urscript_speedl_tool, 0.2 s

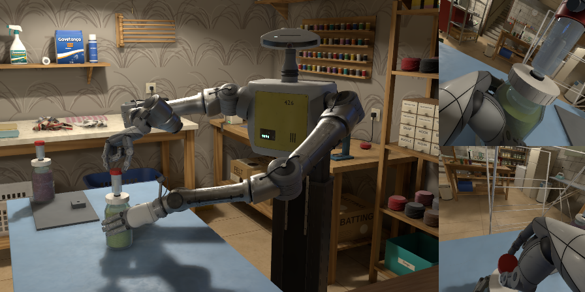R -328 412 1420, -8 90 -43, -98 0 18, 21, tips 14 24 134, 18 72 135, 7 49 67, -11 46 60. L -332 593 1419, -68 50 54, 62 0 78, 79, tips 11 -2 133, 25 -96 135, 7 -98 135, -11 -98 131. Base. Camera 674, 0 23 97, 100 0 0

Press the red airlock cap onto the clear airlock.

speedl(in_tool([-0.017, -0.001, 0.035, 0.00, 0.00, 0.00]), a=5) # right
rq_move(241) # right
set_thumb([0.000, 0.000, 0.000]) # right
set_index([0.000, 0.000, 0.000]) # right
set_middle([0.000, 0.000, 0.000]) # right
set_ring([0.000, 0.000, 0.000]) # right
speedl(in_tool([0.000, 0.000, 0.000, 0.00, 0.00, 0.00]), a=5) # left
rq_move(99) # left
set_thumb([0.000, 0.000, 0.000]) # left
set_index([0.000, 0.000, 0.000]) # left
set_middle([0.000, 0.000, 0.000]) # left
set_ring([0.000, 0.000, 0.000]) # left
set_base([0.000, 0.000, 0.00])
